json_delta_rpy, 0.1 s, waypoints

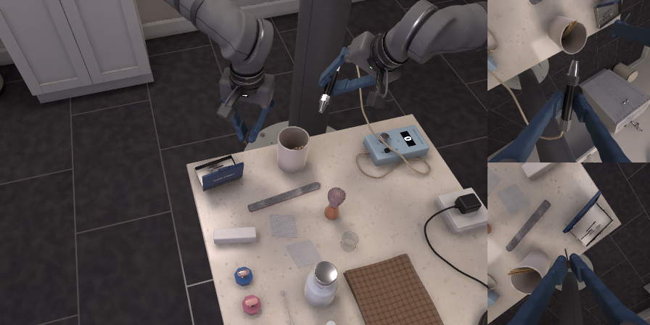R 574 -24 882, 0 0 -100, 10 -100 0, 4. L 444 118 961, -22 -54 -81, 14 -84 53, 17. Camera 1153 206 1611, -55 -23 -80, -36 93 -2

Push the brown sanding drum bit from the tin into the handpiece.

{"right": {"position": {"x": 5.8, "y": 9.3, "z": 17.6}, "rotation": {"roll": 0.2, "pitch": -0.9, "yaw": 26.6}, "grip": 0.00}, "left": {"position": {"x": 0.1, "y": 0.2, "z": 0.6}, "rotation": {"roll": 0.0, "pitch": 0.1, "yaw": 0.0}, "grip": 0.00}}
